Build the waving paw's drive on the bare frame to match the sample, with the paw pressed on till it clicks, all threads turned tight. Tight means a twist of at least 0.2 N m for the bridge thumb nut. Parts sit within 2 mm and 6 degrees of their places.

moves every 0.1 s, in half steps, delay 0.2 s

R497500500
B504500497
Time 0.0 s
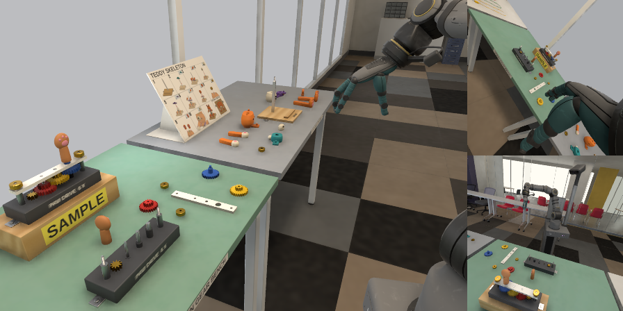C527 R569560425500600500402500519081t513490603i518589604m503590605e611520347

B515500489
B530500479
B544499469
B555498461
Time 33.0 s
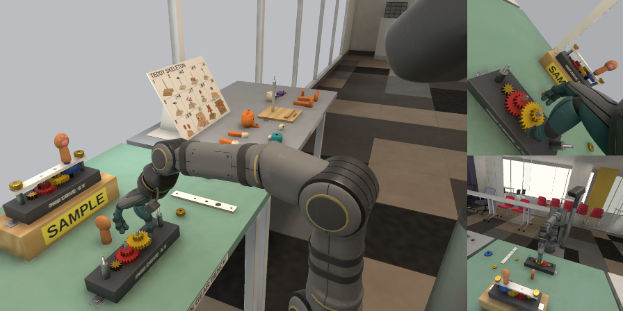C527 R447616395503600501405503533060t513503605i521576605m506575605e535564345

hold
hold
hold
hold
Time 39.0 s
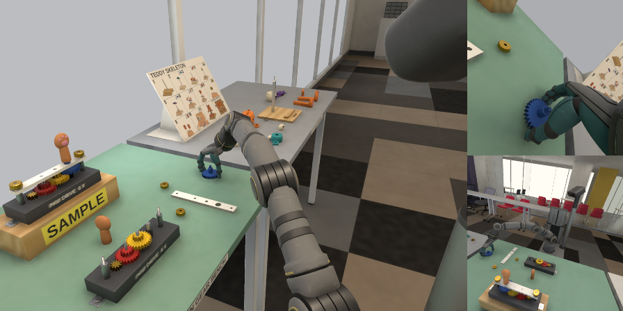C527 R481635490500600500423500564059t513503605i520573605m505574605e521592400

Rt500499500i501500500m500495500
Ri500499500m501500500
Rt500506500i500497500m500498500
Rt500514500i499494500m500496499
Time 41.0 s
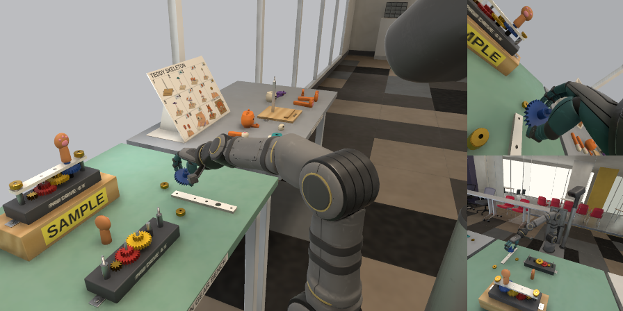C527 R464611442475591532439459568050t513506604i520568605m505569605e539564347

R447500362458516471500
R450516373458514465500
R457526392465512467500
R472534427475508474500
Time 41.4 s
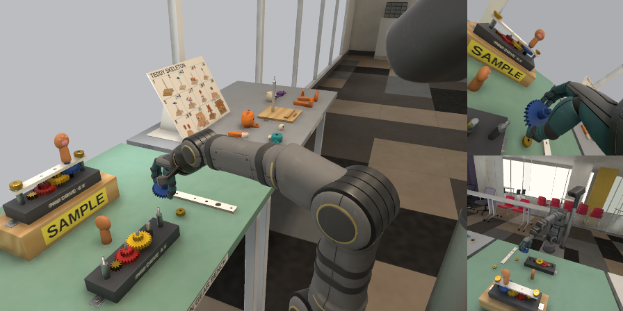C527 R455608417486598514442480579050t513506604i520568605m505569605e537565339

R482536459485506484500
R493526484
hold
hold
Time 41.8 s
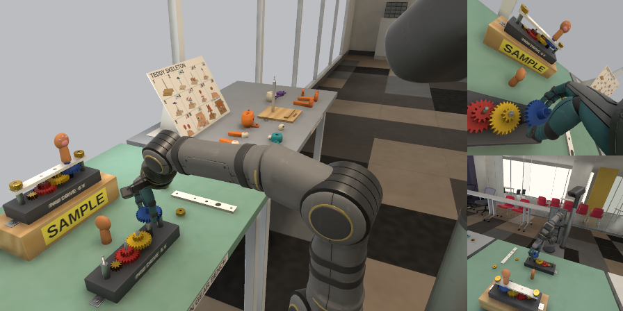C527 R451614404500600501444499583050t513506604i520568605m505569605e534564342

R500500503
hold
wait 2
R500500503
hold
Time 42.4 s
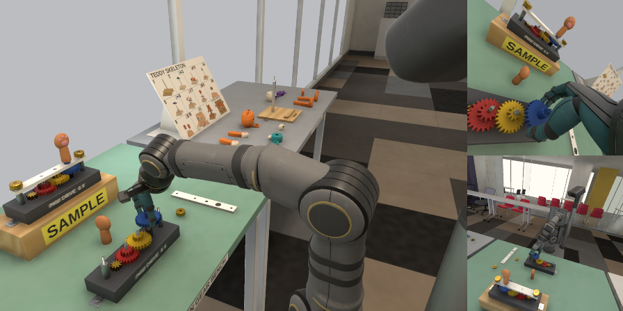C527 R451615404500600500445500583050t513506604i520568605m505569605e534564343

R500502503
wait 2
Rt500517499i500493499
hold
R499500501
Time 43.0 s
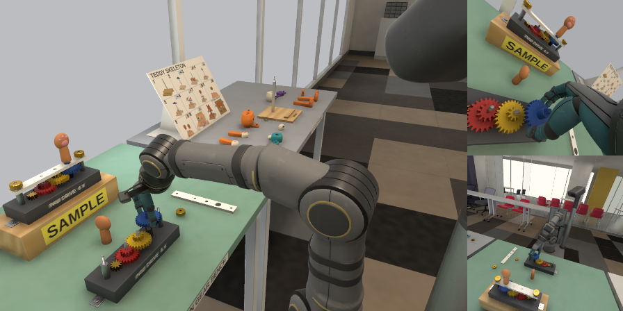C527 R451615404500600500445500583050t513506604i520568605m505569605e534564343

R497504503499502501500
R496506504496504501500
R496508504494506503500
R497508503
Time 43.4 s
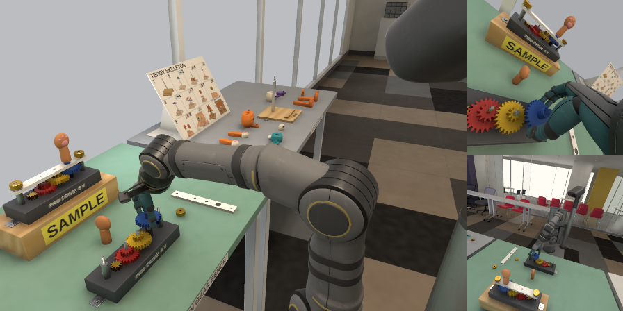C527 R450616404500600499445501584050t513506605i521568605m505569605e534564343

R499510501
R500512503
R500514503
R500514503
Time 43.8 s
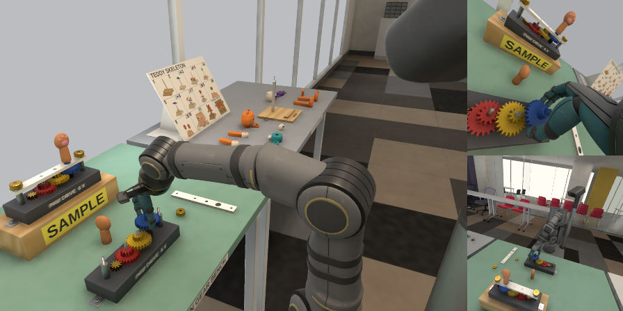C527 R450617404499600497447502585050t513506605i521568605m505569605e534564344

R499514501
R499512501
R499512501
R499514501
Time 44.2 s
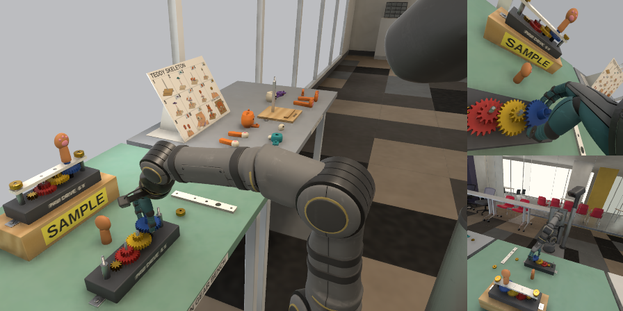C527 R450619404499600497447502585050t513506605i521568605m506569605e534564345

R500514503
R500510503
hold
hold
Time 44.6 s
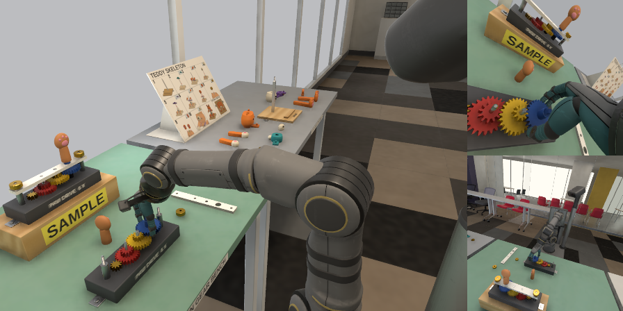C527 R450622404499600497447502585050t513506605i521568605m506569605e534564345

Rt501511500i499496500m499495500
R500502503t500503500i500499500m500499500
Rt500499500i500501500m500501500
R501498501t500499500i500501500m500502500
R500482500t500499500i500502500m500502500
R500462500t500498500i500503500m500503500
R499444501t500494500i500510500m500508500
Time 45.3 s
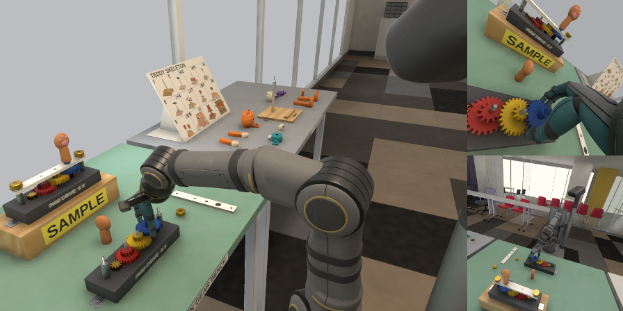C527 R450622404499600497447502585054t513503604i521569605m505570605e534564345

R499442501i500510500m500509500
R500458503t500497500
hold
Rt500501500i499501500
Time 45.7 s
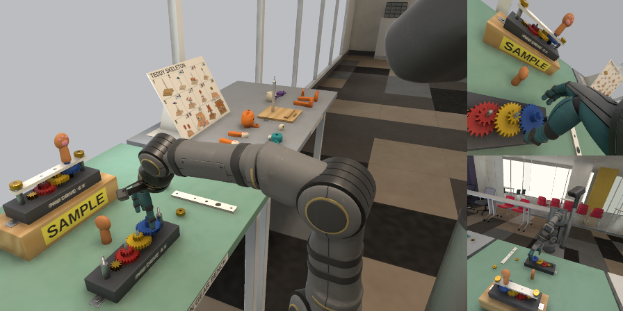C527 R450613404499600498447501585068t513498604i521579605m505578605e534564344

R500500500
hold
R501500501500502500500t500503500i500497500m500497500
R508494511506508506500t500508500i500491500m500491500
R521488524511516512500t500512500i500488500m500488500
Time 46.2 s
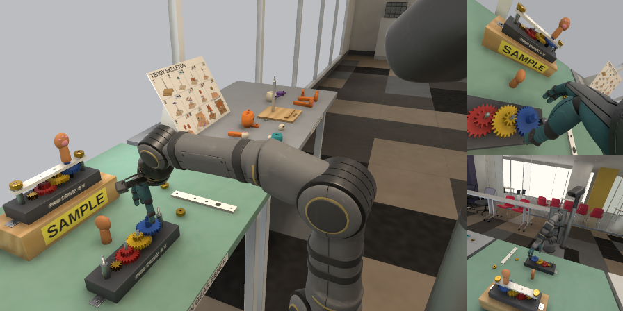C527 R450612404499600498447502585069t513499604i520580605m505580605e534564344

R536482540517528520500t500512500i500488500m500488500
R550480555522538526500t500503500i500499500m500499500e507510435
R558482566523546530500t500508500i500496500m500497500
R564488572525550532500t500502500m500498500
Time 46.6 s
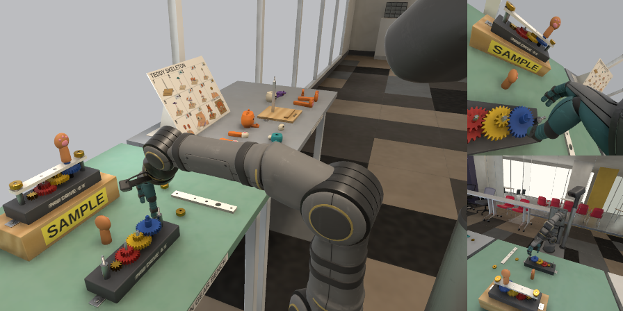C527 R453610407493600503454494589047t513509605i520569605m505569605e535565340

R568504579521554530500t500503500i500497500m500497500
R571522585516558529500t500509498i500494499m500494499
R575542592508560523500t500501500i500499500m500499500
R577554595503562517500t500499500
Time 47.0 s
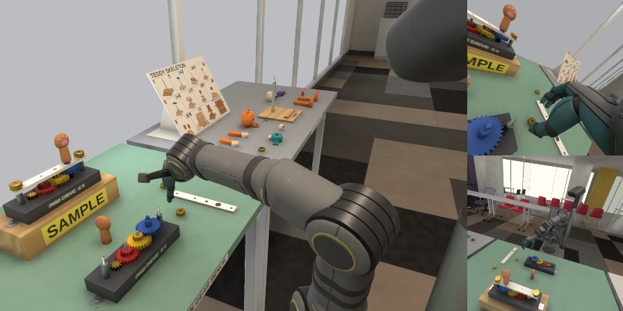C527 R463608420479596520483476596040t513513605i520566605m505566605e535567330

R577560595497562511500e436500540
R570558590491558508500i500501500e442498558
R557548573489548505500
R541536555489534503500t500499500
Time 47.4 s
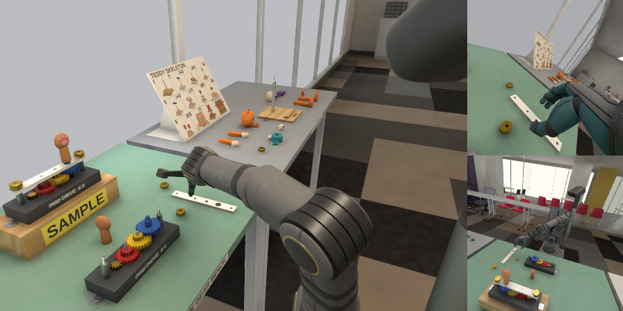C527 R477617438478592531525474593037t513515604i520564605m505565605e523567334

R525518532493520501500
R510508516
hold
hold
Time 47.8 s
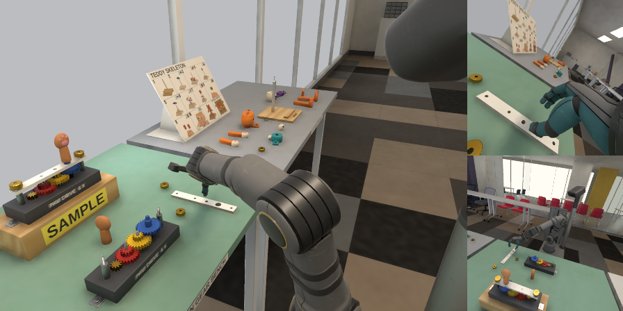C527 R484623446482594530543480588038t513514604i520565605m505565605e520567341

hold
hold
hold
R500500500
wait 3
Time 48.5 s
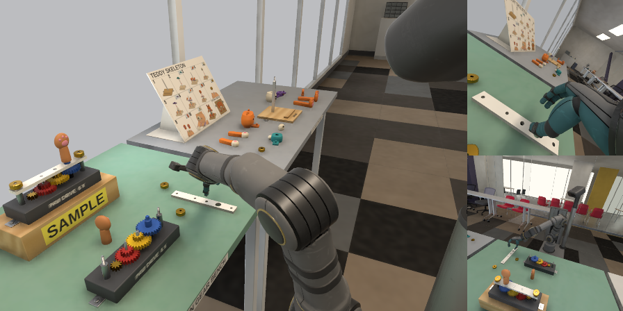C527 R484623447482594530544480588039t513514604i520565605m505565605e520567342

R493508504492500494500
R486514508485500490500
R479520515473500484500
R474524519468500481500
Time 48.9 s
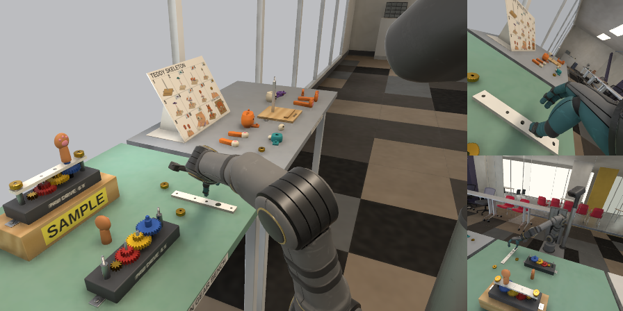C527 R484623447483595528543482588039t513514604i520565605m505565605e520567342

R471532519464500480500
R471538519465500481500e414540544
R477546514472500485500e426540533
R486548511483500491500e442536517
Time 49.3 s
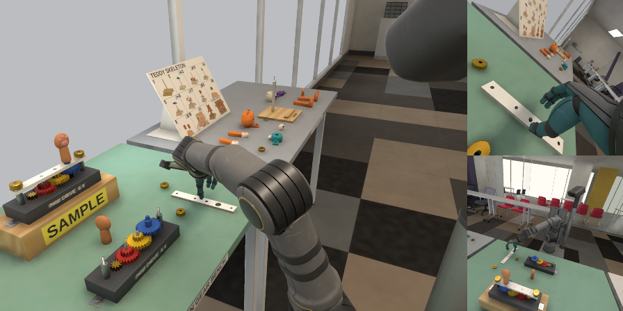C527 R479629449496600508542495590039t513514604i520565605m505565605e510570353

R493536504e467522506
Re484510501
hold
hold
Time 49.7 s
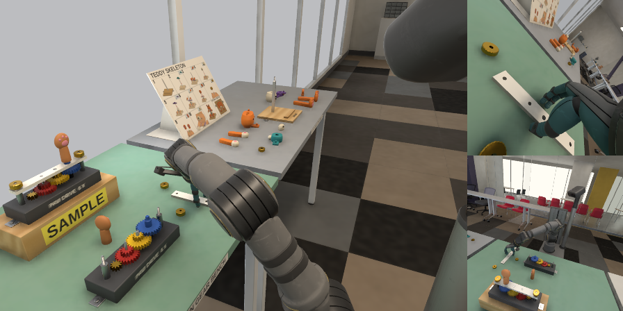C527 R477635450500600500542500591039t513514604i520565605m505565605e503575356

hold
R500502500t500505500i500495500m500495500
hold
Rt500505500
Rt500504500i500495500m500495500
Rt500504500
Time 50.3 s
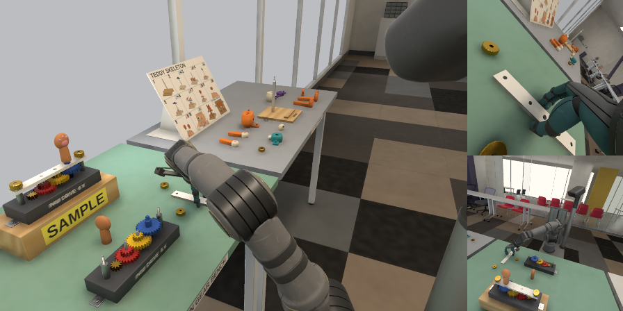C527 R477636450500600500542500591031t513517604i520561605m505561605e503575355

Rt500504500i500495500m500495500
Rt500505500i500495500m500495500
Rt500503500i500495500m500495500
Rt500505499i500499499m500499499
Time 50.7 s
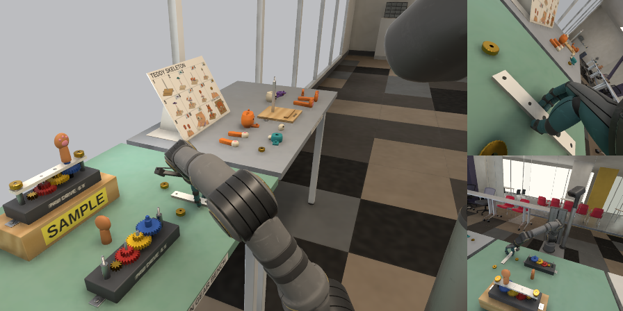C527 R477635450500600500542500591025t513519605i520556605m505556605e503575355

Rt501512497i499496498m500497498
Rt501519495i499493498m500494497
Rt502520494i499492498m499492497
Ri499490498m499491497
R500496503t502519494
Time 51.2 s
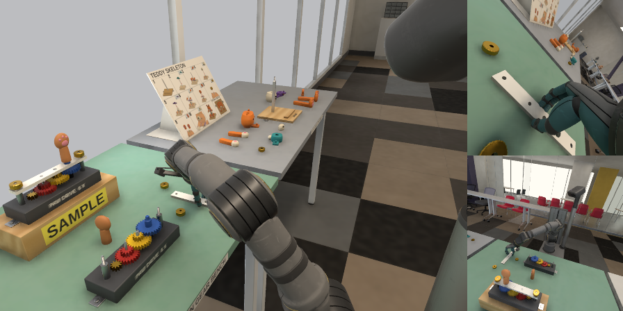C527 R477636450500600500542500591021t513521604i520555605m506555605e503575355

R500476500500498500500
R497450494503494500500i498490497
R488416479511482506500
R481396463518472510500e588452459
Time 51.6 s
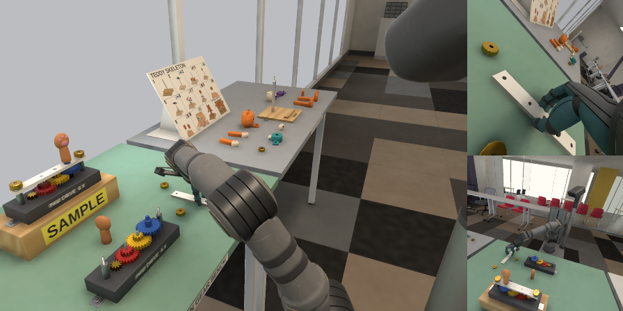C527 R477634450500600500542500591021t513522604i520555606m505555605e504574355

R478402454522468512500e615448470
R482422456520470512500e636454500
R482446461517472509500e660470551
R481456463517470509500e671490594
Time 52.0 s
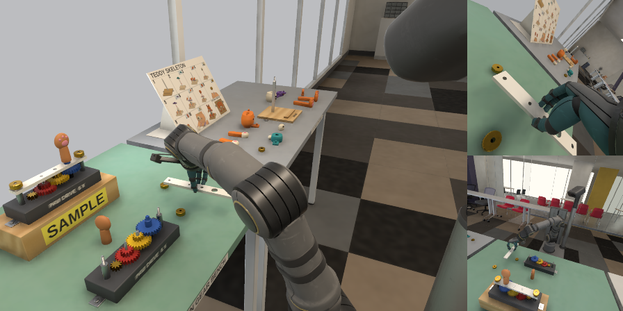C527 R475619445495599509530493595021t513522604i519555606m505555605e515568350

R473462454524462510500e665512599
R469458441529454513500
R463462427532444513500
R458472419527440508500
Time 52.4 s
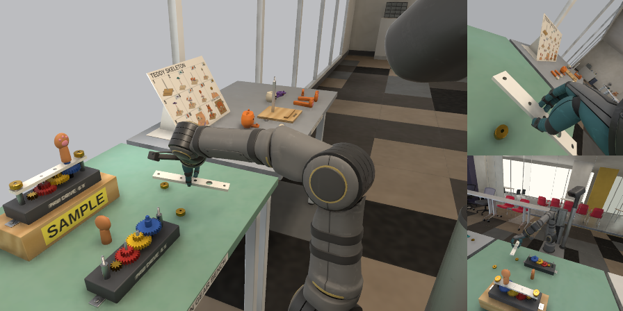C527 R470610437485597519510482598021t513522604i519555606m505555605e548566364

R453486417521436499500
R452496416516436493500
R452502416510436487500
R452504418503436483500t501518494e515518530
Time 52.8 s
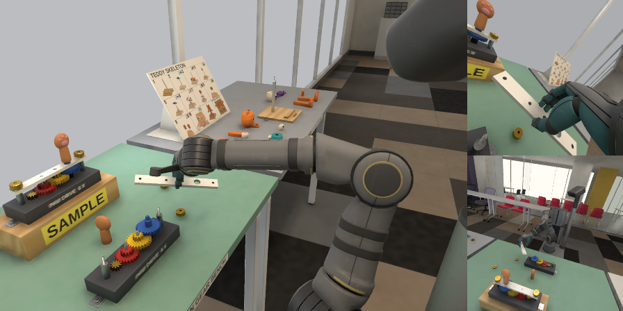C527 R463605424473592527477467591021t513522604i519555606m505555605e561571369

R453504423496438476500
R453506428492440472500
R456508431486444466500
R456508434485446464500
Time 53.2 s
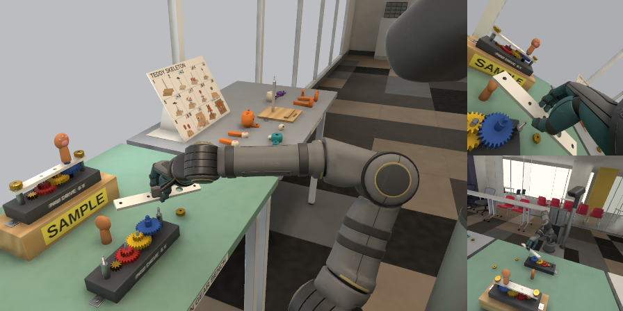C527 R455606409474595519442469575021t513522604i519555606m505555605e562574375

R457508438482448464500e440500533
R461508446485452467500e440498524
R471516458488464476500
R481520471493476484500
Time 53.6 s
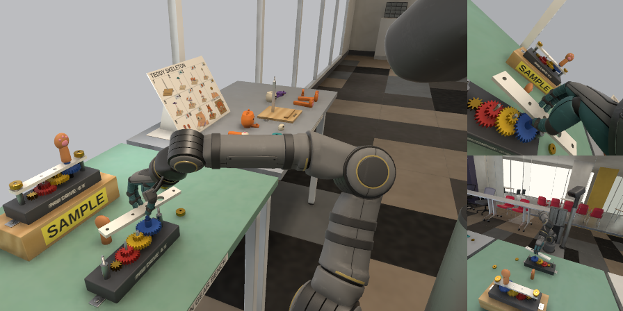C527 R448608398491599505417489554021t513522604i519555606m505555605e552574381

R492518486496488493500
hold
R499502499
R499500501
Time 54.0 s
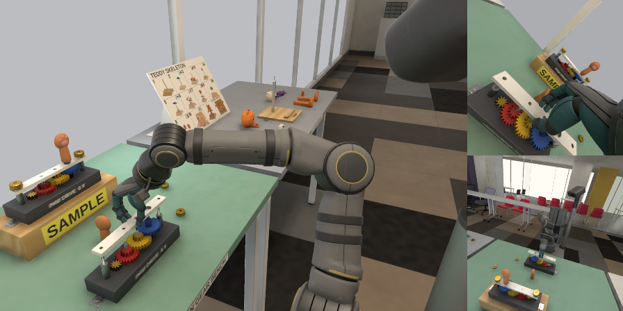C527 R446611393500600501409500542021t513522604i519555606m505555605e548574383

hold
hold
R499504501497500503500
R497508503496498507500
hold
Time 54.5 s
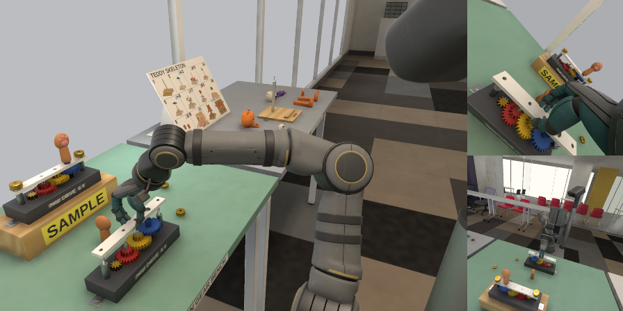C527 R445611393499600500409500542021t513522604i519555606m505555605e548574383

R499504501t500518495m500491496
hold
hold
hold
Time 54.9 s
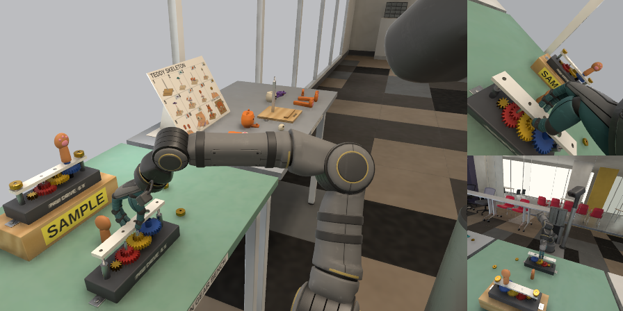C527 R445612393497600498409498541021t512521604i519555605m505555605e550575384

R499500501499502499500
R499502501499504499500
R499504501499506499500
R500508500500506500500
